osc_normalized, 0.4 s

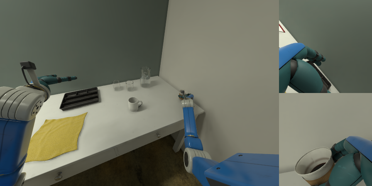R 715 -542 813, 91 0 -42, 0 -100 0, 55, tips 15 10 124, 21 80 125, 4 79 125. L 583 236 1128, 86 -46 -20, -45 -89 9, 96, tips 15 12 123, 21 -106 124, 4 -106 125. Base. Head -12 35. Camera 140 -19 1313, 80 -17 -58, -21 -98 0

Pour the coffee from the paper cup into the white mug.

[-0.007, 0.119, 0.248, 0.002, 0.004, 0.065, 0.17, 0.000, 0.000, 0.000, 0.000, 0.000, 0.000, 0.000, 0.000, 0.000, 0.000, 0.000, 0.000, 0.000, 0.000, 0.000, -1.00, 0.000, 0.000, 0.000, 0.000, 0.000, 0.000, 0.000, 0.000, 0.000, 0.000, 0.000, 0.000, 0.000, 0.000]
